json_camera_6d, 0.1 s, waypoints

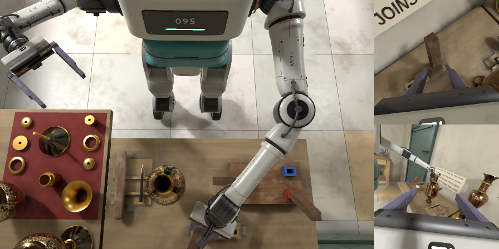R -363 -105 744, 73 68 -8, -67 67 -33, 128. L 48 360 865, -18 56 81, -89 -45 11, 60. Base. Camera 1007, 0 -25 -97
{"right": {"position": [-0.363, -0.105, 0.744], "rotation": [0.174, -0.290, -0.941, -0.666, 0.670, -0.329], "gripper": 0.128}, "left": {"position": [0.048, 0.360, 0.865], "rotation": [-0.426, 0.695, -0.579, -0.886, -0.451, 0.110], "gripper": 0.060}, "base": [0.000, 0.000, 0.000]}

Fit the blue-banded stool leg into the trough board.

{"right": {"position": [-0.363, -0.105, 0.744], "rotation": [0.174, -0.290, -0.941, -0.665, 0.670, -0.329], "gripper": 0.128}, "left": {"position": [0.043, 0.376, 0.888], "rotation": [-0.431, 0.694, -0.577, -0.886, -0.448, 0.122], "gripper": 0.060}, "base": [0.001, 0.000, 0.000]}
